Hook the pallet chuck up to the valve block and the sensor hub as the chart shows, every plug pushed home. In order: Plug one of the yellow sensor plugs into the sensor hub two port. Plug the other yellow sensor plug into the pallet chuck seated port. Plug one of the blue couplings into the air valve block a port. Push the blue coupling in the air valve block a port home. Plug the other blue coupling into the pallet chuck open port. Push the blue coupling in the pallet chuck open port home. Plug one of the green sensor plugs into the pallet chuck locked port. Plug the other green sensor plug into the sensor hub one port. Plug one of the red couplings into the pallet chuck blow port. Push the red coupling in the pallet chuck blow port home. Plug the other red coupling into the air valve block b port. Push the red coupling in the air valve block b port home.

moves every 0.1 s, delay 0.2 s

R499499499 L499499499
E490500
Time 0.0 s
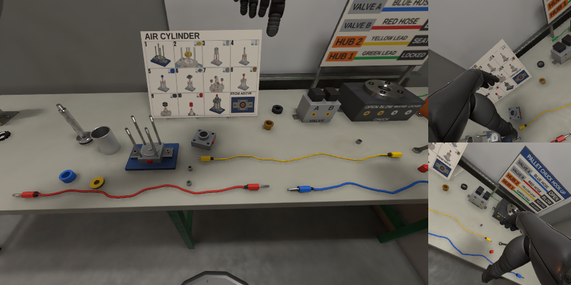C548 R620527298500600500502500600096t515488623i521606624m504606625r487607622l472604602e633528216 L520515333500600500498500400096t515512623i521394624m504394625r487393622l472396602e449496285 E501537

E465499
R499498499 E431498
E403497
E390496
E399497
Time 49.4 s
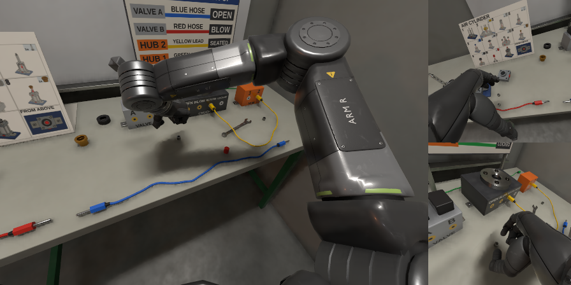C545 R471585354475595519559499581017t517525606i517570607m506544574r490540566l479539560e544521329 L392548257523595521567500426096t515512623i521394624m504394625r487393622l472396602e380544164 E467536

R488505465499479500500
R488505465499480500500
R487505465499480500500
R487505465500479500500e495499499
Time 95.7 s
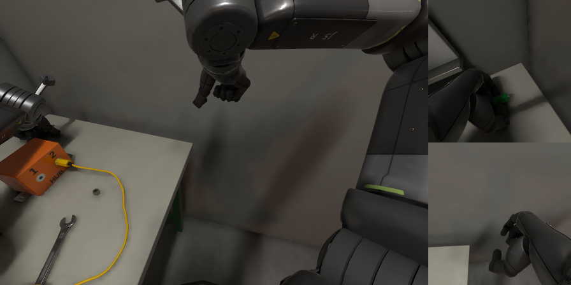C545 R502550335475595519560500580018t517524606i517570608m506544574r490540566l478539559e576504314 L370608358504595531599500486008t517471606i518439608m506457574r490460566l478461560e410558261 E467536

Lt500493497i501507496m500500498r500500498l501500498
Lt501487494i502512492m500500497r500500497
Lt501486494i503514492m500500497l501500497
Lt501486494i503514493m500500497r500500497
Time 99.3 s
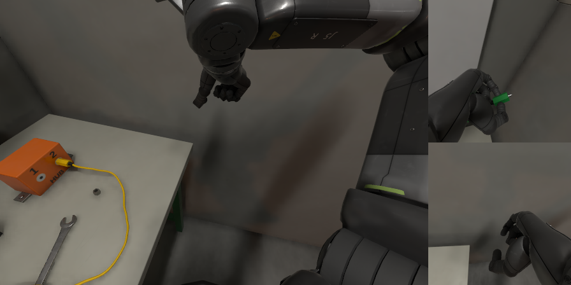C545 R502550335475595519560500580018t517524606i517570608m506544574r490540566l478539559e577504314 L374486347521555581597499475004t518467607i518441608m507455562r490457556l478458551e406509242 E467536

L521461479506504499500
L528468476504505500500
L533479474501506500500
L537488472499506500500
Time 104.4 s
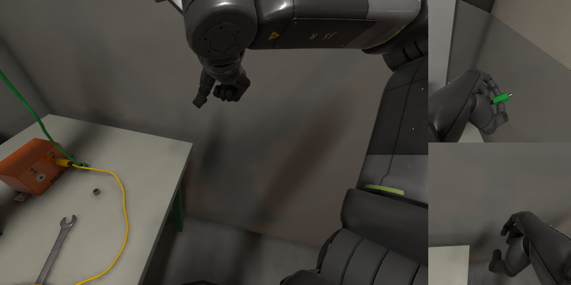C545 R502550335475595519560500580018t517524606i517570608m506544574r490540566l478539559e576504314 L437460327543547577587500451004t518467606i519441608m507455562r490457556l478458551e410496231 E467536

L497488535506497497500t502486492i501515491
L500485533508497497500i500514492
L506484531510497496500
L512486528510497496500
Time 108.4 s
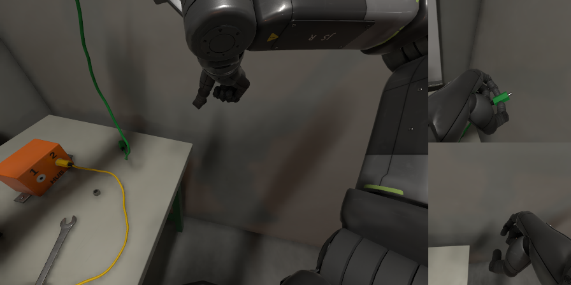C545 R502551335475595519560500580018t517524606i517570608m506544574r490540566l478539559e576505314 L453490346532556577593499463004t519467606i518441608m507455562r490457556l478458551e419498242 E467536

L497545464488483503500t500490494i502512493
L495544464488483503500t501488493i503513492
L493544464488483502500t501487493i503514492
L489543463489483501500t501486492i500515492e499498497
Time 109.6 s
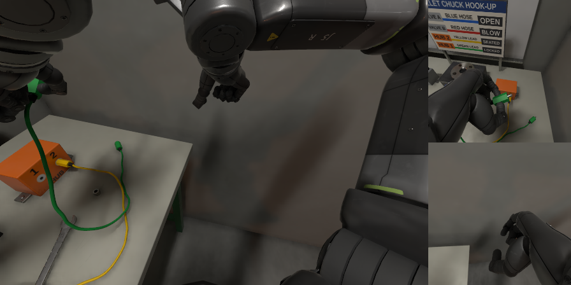C545 R502551335475595519560500580018t517524606i517570608m506544574r490540566l478539559e576504314 L437539306485582555595495532003t517466606i518442608m507455562r490457556l478458551e416493233 E467536

L475537465492481496500e494500494
L475537465492480496500e493501494
L476535466492480496500e490505496
L476536466492481496500
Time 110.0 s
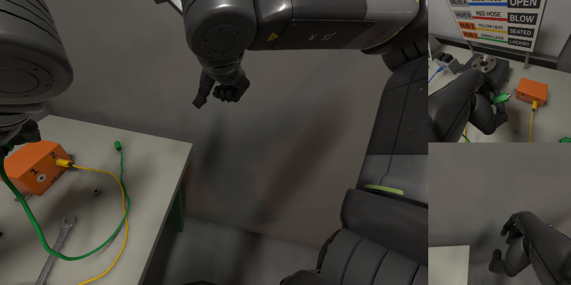C545 R502551335475595519560500580018t517524606i517570608m506544574r490540566l478539559e576505314 L428554292477588542583495555003t517466606i518442608m507455562r490457556l478458551e413493230 E467536

L476536467493481496500
L481536469493481496500t503486492i503514493
L488535474494481497500t502488493i502512494
L495533480496481498500t502489494i502511495
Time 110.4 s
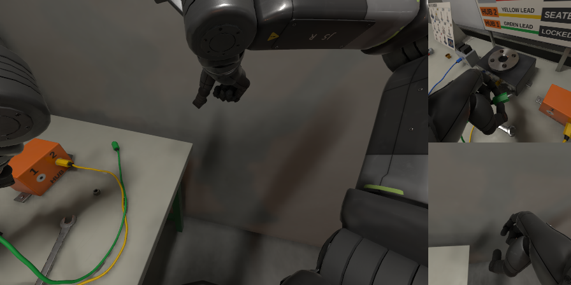C545 R502551335475595519560500580018t517524606i517570608m506544574r490540566l478539559e576505314 L418569279473592527566498575003t517466606i518442608m507455562r490457556l478458551e408496228 E467536

L501530485498480498500t501493496i501508497
L505529489499480498500e499513516
L507530491500480498500e500513516
L506531492500480499500e496519516
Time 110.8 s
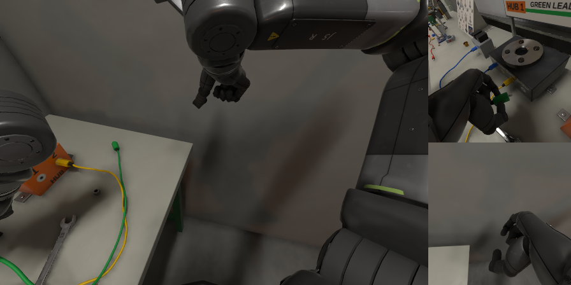C545 R502551335475595519560500580018t517524606i517570608m506544574r490540566l478539559e576505314 L417582271470594515544500590004t518467606i518441609m507455562r490457556l478458551e404502232 E467536

L504531493499481498500e491524514
L498530496499488499500e489524511
L493528498500495499500e492519508
L493519498
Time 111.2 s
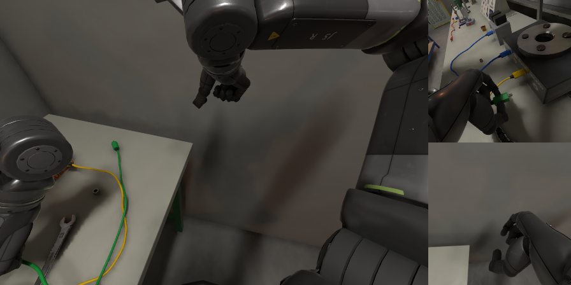C545 R502551335475595519560500580018t517524606i517570608m506544574r490540566l478539559e576505314 L419594268469595506520500598004t518467606i518441609m507455562r490457556l478458551e402509238 E467536

hold
hold
hold
hold
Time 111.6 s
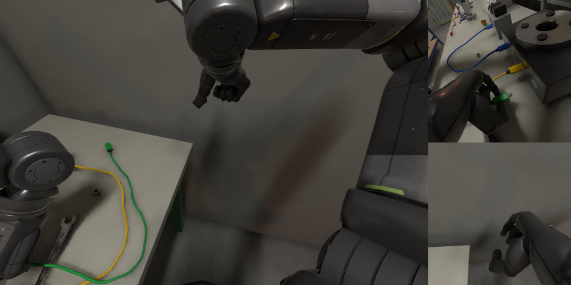C545 R502551335475595519560500580018t517524606i517570608m506544574r490540566l478539559e576505314 L417600268470595505518500598004t518467606i518441609m507455562r490457556l478458551e400514240 E467536

hold
L500499500
L501500500
L501500500
hold
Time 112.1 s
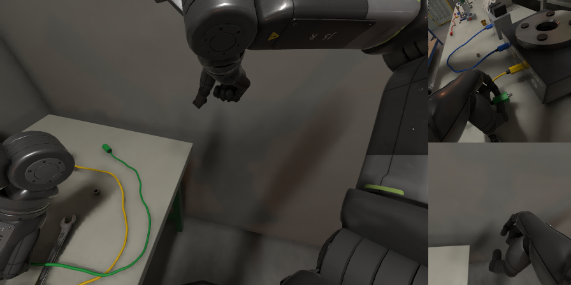C545 R502551335475595519560500580018t517524606i517570608m506544574r490540566l478539559e576505314 L417600268470595506518500598004t518467606i518441609m507455562r490457556l478458551e400514240 E467536

hold
hold
L489498500500499500500i502510494
L478498502500498499500t501492496
L470498503500497499500
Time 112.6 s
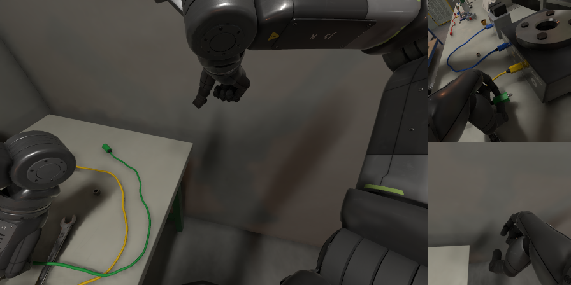C545 R502551335475595519560500580018t517524606i517570608m506544574r490540566l478539559e576505314 L417600269470595506518500598004t518467606i518441609m507455562r490457556l478458551e400514240 E467536

L471498503500497499500
L478498502t501491495
L485498502
L491499501500498501500
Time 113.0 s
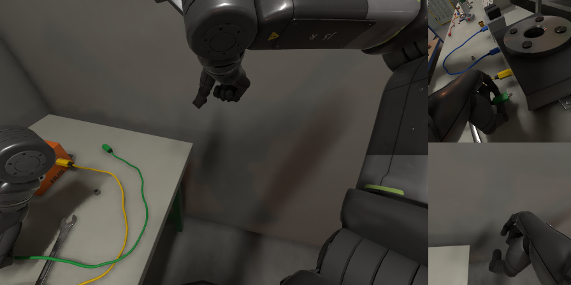C545 R502551335475595519560500580018t517524606i517570608m506544574r490540566l478539559e576505314 L408600270471595504515500599004t518467606i518442608m507455562r490457556l478458551e397516237 E467536

L493499501500497501500t501490495i502511494
L493500501500495500500t502488494i503513493
L492500502501495500500t502487493i503515492
L491499502501496500500t503485492i502517490
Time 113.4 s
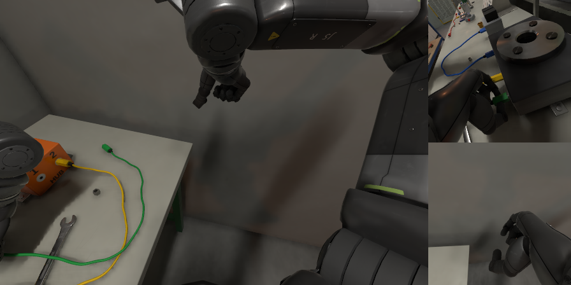C545 R502550335475595519560500580018t517524606i517570608m506544574r490540566l478539559e576505314 L403600271471595503512500599004t517467606i518442608m507455562r490457556l478458551e395516236 E467536

L491499502501497501500t505484491i500518487
L491499502t506482490i503520487
L490500501500498500500
L490499501500499500500i504519488
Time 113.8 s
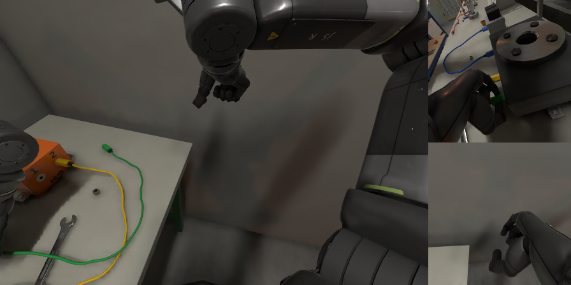C545 R502551335475595519560500580018t517524606i517570608m506544574r490540566l478539559e576505314 L402600271471596502507500600002t515465605i518442608m507455562r490457556l478458551e394517235 E467536

Lt505483490i504519487
hold
hold
L495499501t503491496i502511494
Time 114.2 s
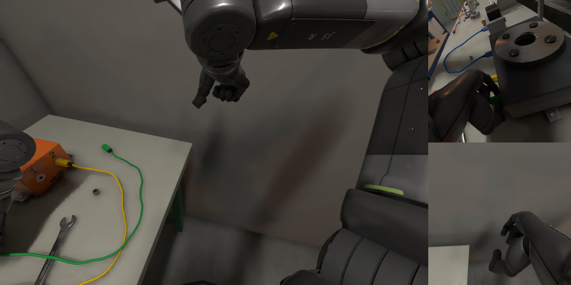C545 R502551335475595519560500580018t517524606i517570608m506544574r490540566l478539559e575504315 L400600271470595501505500600002t513465605i518441608m507455562r490457556l478458551e394518235 E467536

L496499501t501500500i500501500
L497499500t500501500i501500500
Lt501503501i500500499
L500499499t501503501i500500499
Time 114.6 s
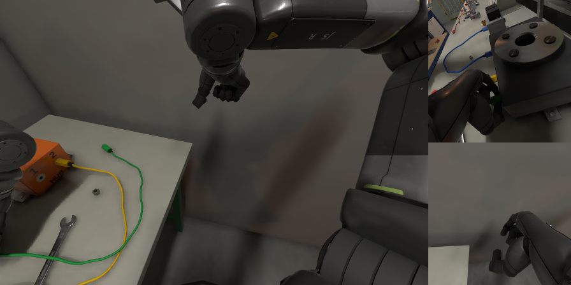C545 R502551335475595519560500580018t517524606i517570608m506544574r490540566l478539559e576504314 L400600272470595501505500600003t512465605i518439609m507455562r490457556l478458551e394518235 E467536

L502498498t501504501i500499499
L504494498t501509500i499491499m500501504r500500503l501502502
L504489498t502508501i499489499m500502507r500501504l500501503
L506483498t503504500i499494499m500502507r500502507l500502506
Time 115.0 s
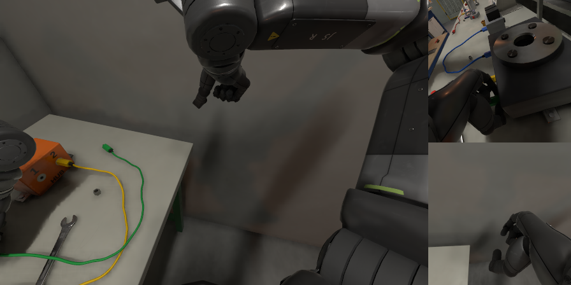C545 R502551335475595519560500580018t517524606i517570608m506544574r490540566l478539559e576505314 L401600271470595501505500600008t513469606i518438608m507455563r490457556l478458551e395517235 E467536

L510478497i500499500m500500506l500501504
L520473495m500500505r500500503e509482496
L529469493t501500500r500500502l501500502e513478497
L532470492r500500502
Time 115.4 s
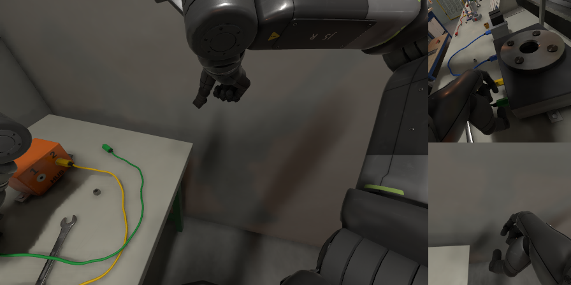C545 R502551335475595519560500580018t517524606i517570608m506544574r490540566l478539559e576505314 L403593271470595502505500600017t516475606i517430607m507457572r490459563l478461557e395515234 E467536

L528475492l500500502
L517485494r500501501
Ll500500501
Lr500500501
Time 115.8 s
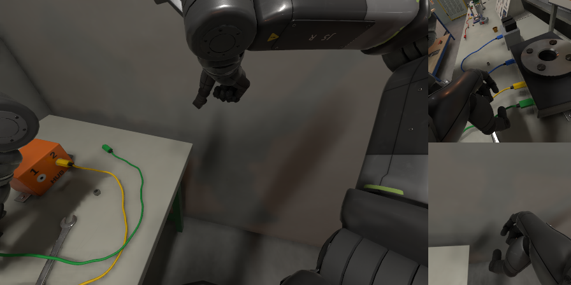C545 R502551335475595519560500580018t517524606i517570608m506544574r490540566l478539559e576505314 L414583268470595502506500600017t517475606i517430608m507457574r490459565l478461559e400507233 E467536

hold
L500499499
B499501503
B495503514
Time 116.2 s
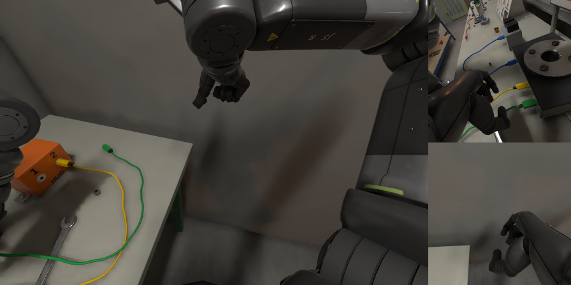C545 R502551335475595519560500580018t517524606i517570608m506544574r490540566l478539559e576505314 L415583268470595502505500600017t517475606i517430608m507457574r490460566l478461560e400506232 E467536

B489507529
B484510545
B479513558
B475515567
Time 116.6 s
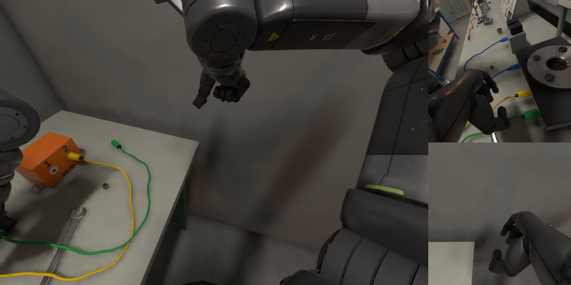C545 R502551335475595519560500580018t517524606i517570608m506544574r490540566l478539559e578504313 L415582267470595501505501600017t517475606i517430608m507457574r490460566l478461560e401506234 E467536

B472516573
B472516575
B472516575
B474515570
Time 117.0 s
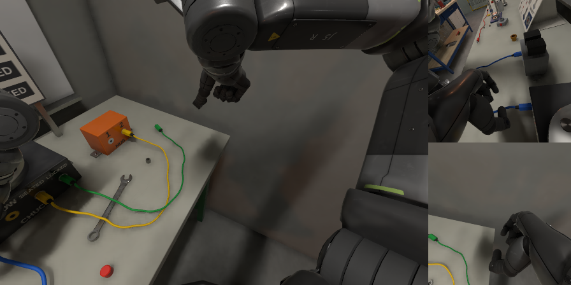C545 R502551335475595519560500580018t517524606i517570608m506544574r490540566l478539559e580504314 L415583268470595502505500600017t517475606i517430608m507457574r490460566l478461560e401506237 E467536

B477513561
B482511549
B487508534
B493504519
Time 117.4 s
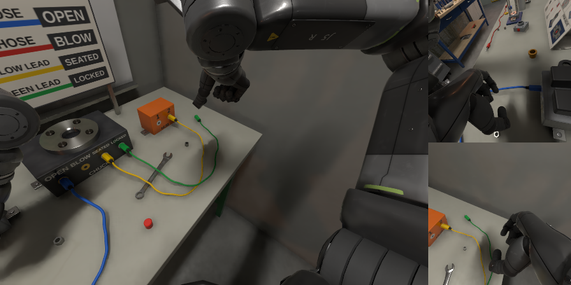C545 R502551335475595519560500580018t517524606i517570608m506544574r490540566l478539559e578505315 L415583268470595502505500600017t517475606i517430608m507457574r490460566l478461560e401506236 E467536

hold
hold
hold
hold
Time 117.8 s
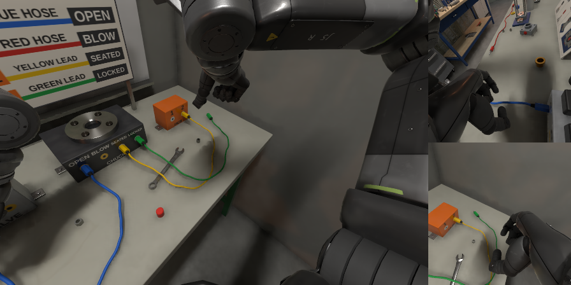C545 R502551336475595519560500580018t517524606i517570608m506544574r490540566l478539559e576505315 L415583268470595502505500600017t517475606i517430608m507457574r490460566l478461560e400506233 E467536

hold
R502509511500503500500 L498496501500508500500
R503520525500507500500 L496494505500515500500
R505530538500510500500 L494492508500521500500
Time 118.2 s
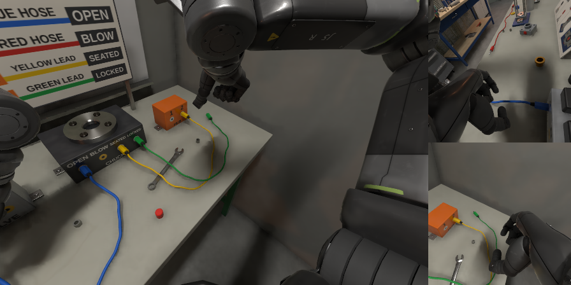C545 R502551335475595519560500580018t517524606i517570608m506544574r490540566l478539559e576505314 L415583268470595502506500600017t517475606i517430608m507457574r490460566l478461560e400506233 E467536

R505532541500511500500 L494492508501521500500
R505533542500511500500 L494491507501521501500
R505532541501511500500 L494492506501521501500
R506532541501511500500e489514512 L494492506500521501500
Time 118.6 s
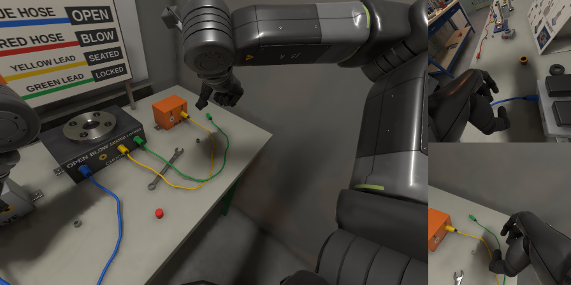C545 R504562350478595521570500571018t517524606i517570608m506544574r490540566l478539559e575510319 L413580271472596510531500595017t517475606i517430608m507457574r490460566l478461560e400505231 E467536

R506533542501512500500e486512511 L494492506500521500500
R505533542501512500500e484514512 L494491507500520500500
R505533542501511500500 L494492507501520500500
R504532542501511500500 L494492506501521500500
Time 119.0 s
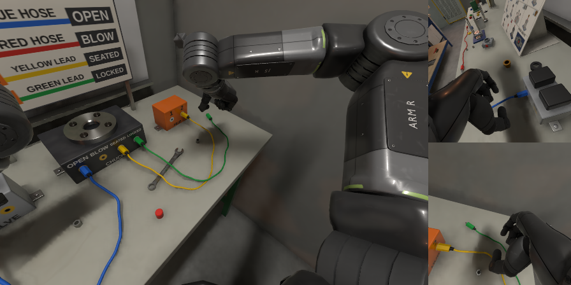C545 R506575366482595524580500560018t517524606i517570608m506544574r490540566l478539559e571516324 L411577275475595517556500583017t517475606i517430608m507457574r490460566l478461560e399504229 E467536

R505532542501511500500 L494492505501521501500e495497485
R504529538501510500500 L494492504500521501500e495497484
R504524532501508500500e485524511 L494492504500521501500e494498483
R502514519501505501500e492519508 L494492503500521500500
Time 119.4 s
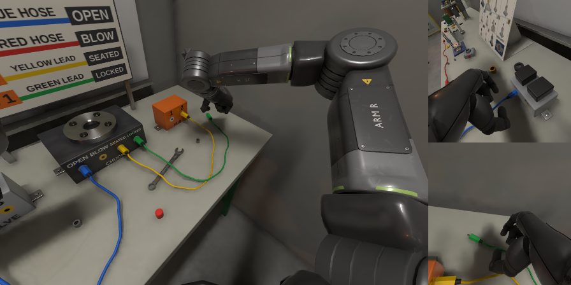C545 R509588383486595527588500547018t517524606i517570608m506544574r490540566l478539559e564523328 L409574278480595524577500564017t517475606i517430608m507457574r490460566l478461560e397503223 E467536

L494491503501521500500
L494491502501520500500
R500498498500500500500 L494492501501520500500
L494493501500521500500
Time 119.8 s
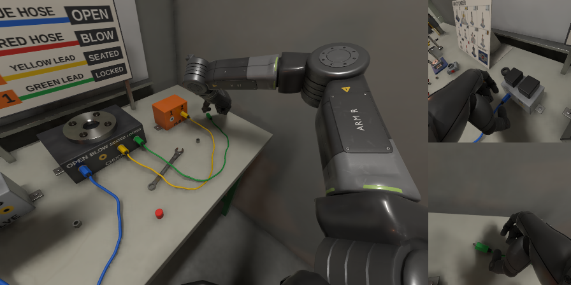C545 R509594390487595528591500542018t517524606i517570608m506544574r490540566l478539559e561529331 L407571279488595529592500540017t517475606i517430608m507457574r490460566l478461560e395503216 E467536

L494493501500521501500
L494492500501521501500
L494491499501520500500
L493489497501520500500
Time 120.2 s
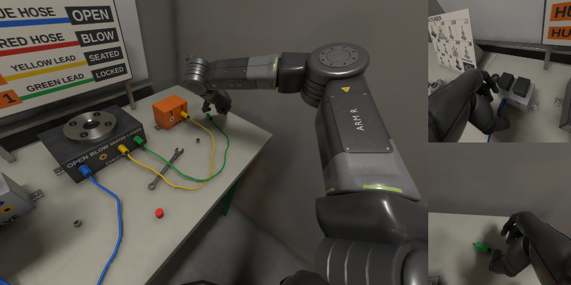C545 R510594390487595528591500542018t517524606i517570608m506544574r490540566l478539559e561529331 L405569280495595531599500514017t517475606i517430608m507457574r490460566l478461560e390506207 E467536

L492487495500520500500
L490484491500521500500e486524464
L489483487500521500500e487528461
L488482482500520500500
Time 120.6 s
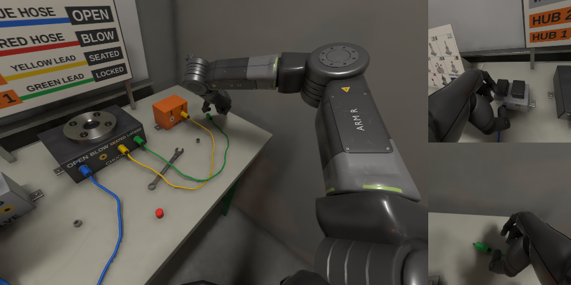C545 R509594390487595528591500542018t517524606i517570608m506544574r490540566l478539559e561529331 L402565280504595531599500486017t517475606i517430608m507457574r490460566l478461560e385511195 E467536

L489482478500520500500
R500498499 L490481474500521500500e494536458
L490482471500521500500
L490483470500521500500
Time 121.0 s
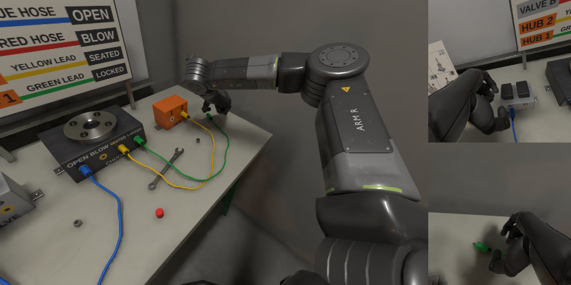C545 R510594390487595528591500542018t517524606i517570608m506544574r490540566l478539559e561529331 L398558273513595529592500460017t517475606i517430608m507457574r490460566l478461560e381521180 E467536

L490482471500521500500
L491482472500520501500
L492483474500518501500
L495489483500512500500
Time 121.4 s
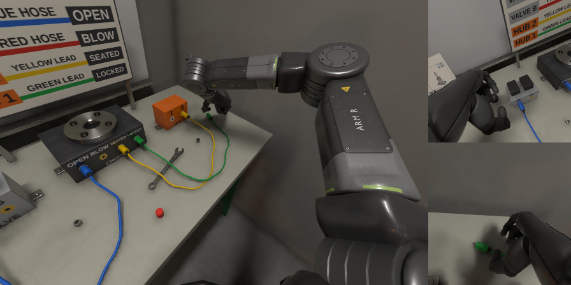C545 R509593390487595528591500542018t517524606i517570608m506544574r490540566l478539559e561529332 L395552262520595525577500436017t517475606i517430608m507457574r490460566l478461560e381535165 E467536

L498494492500506500500
L501499499
hold
hold
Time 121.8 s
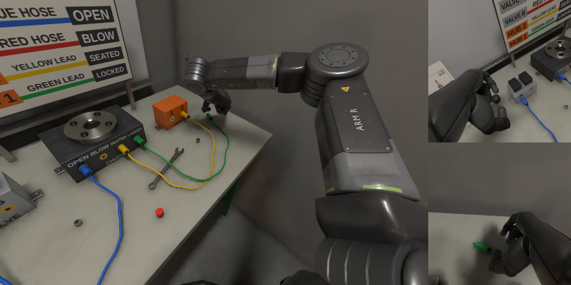C545 R509593390487595528591500542018t517524606i517570608m506544574r490540566l478539559e561529332 L393548256523595522567501426017t517475606i517430608m507457574r490460566l478461560e382541160 E467536

hold
hold
L502499499
R500499499
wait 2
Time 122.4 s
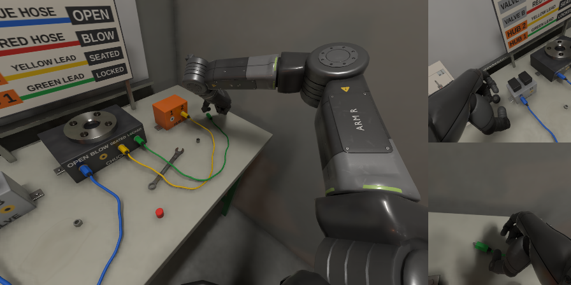C545 R509593390487595528591500542018t517524606i517570608m506544574r490540566l478539559e561529332 L393548256523595522567501426017t517475606i517430608m507457574r490460566l478461560e382541160 E467536

hold
R497509507500496500500
R494520513500493500500
R494526515500492500500
R495524512500493500500
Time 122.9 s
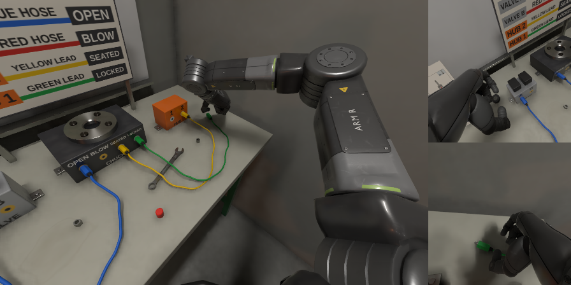C545 R508596391486595528590500544018t517524606i517570608m506544574r490540566l478539559e560530332 L393548256523595522567501426017t517475606i517430608m507457574r490460566l478461560e382541160 E467536

R497518507
R499516503
R500513500
R501513499
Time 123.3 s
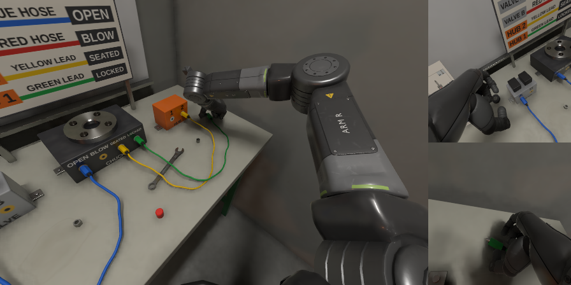C545 R506605395485595526586500551018t517524606i517570608m506544574r490540566l478539559e558535333 L393548256523595522567501426017t517475606i517430608m507457574r490460566l478461560e382541159 E467536

R501508499
hold
hold
Rt500504500i500495500
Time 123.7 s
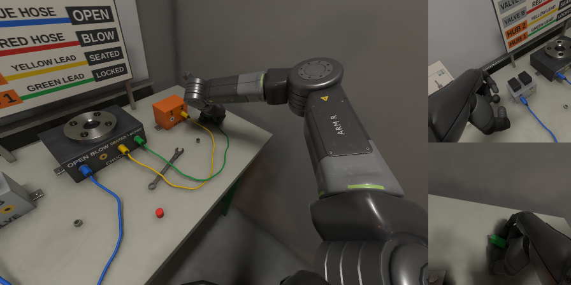C545 R506609396484595527586500551018t517524606i517570608m506544574r490540566l478539559e557537334 L393548256523595522567501426017t517475606i517430608m507457574r490460566l478461560e382541160 E467536

hold
R501501500i500495500
Rt500503500i501495500
Ri501495500
Rt500502500i501495500
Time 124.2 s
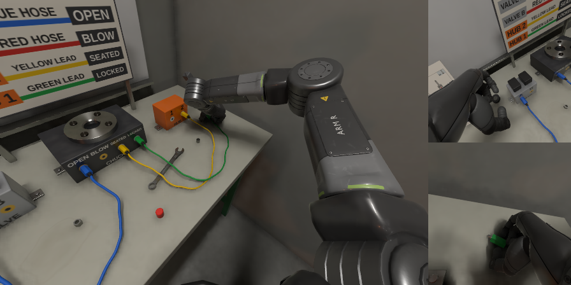C545 R506609396484595526586500551012t518527606i517565608m506544574r490540566l478539559e557537334 L393548256523595522567501426017t517475606i517430608m507457574r490460566l478461560e382541160 E467536

Rt500503500i500495500
Rt500501501i499500500
Rt500505498i500496497m500500499r500500499l501500499
Rt501511495i502490494m500500497r500500497l501500497
